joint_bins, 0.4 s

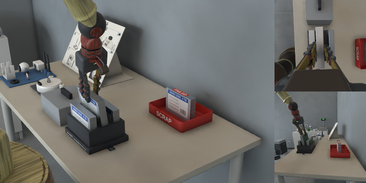R joints -9 2 35 108 39 26 -102, 525 157 183, 18 31 -93, 96 -25 10, 26. Torso joints 255. Camera -270 -753 728, 68 60 -41, 65 -76 -2

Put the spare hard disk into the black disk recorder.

128 151 120 112 109 144 149 0 128
